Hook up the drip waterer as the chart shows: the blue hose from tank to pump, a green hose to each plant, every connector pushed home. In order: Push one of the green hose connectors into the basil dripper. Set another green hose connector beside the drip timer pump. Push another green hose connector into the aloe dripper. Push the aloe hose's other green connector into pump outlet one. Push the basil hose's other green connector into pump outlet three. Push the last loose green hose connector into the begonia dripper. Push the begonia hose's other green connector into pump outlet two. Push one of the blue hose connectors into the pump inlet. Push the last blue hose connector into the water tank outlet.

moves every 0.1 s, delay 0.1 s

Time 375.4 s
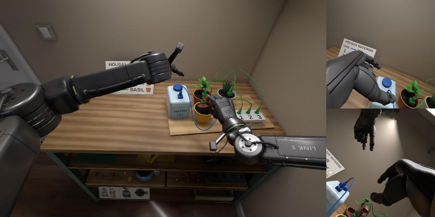C543 R544590353489553584476416549014t513521604i513558606m505537562r492534555l482533550e620559277 L513568377565559548558501419044t513499604i513423605m505463562r492466555l482467550e430552304 E495543

L494479449e480468491
L496486465e487473493
L497493480
hold
hold
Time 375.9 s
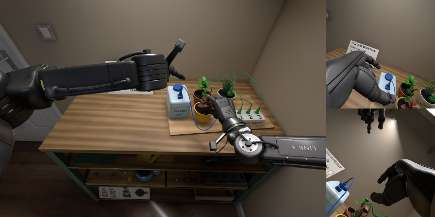C543 R545590353489553584476416549014t513521604i513558606m505537562r492534555l482533550e620559277 L511561360565559548558501419044t513499604i513423605m505463562r492466555l482467550e423543302 E495543

hold
hold
hold
hold
hold
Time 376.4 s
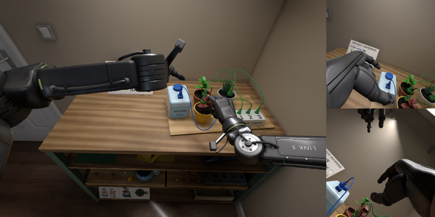C543 R545590353489553584476416549014t513521604i513558606m505537562r492534555l482533550e620559277 L511561359565559547558501419044t513499604i513423605m505463562r492466555l482467550e423542301 E495543

L499499499
hold
hold
hold
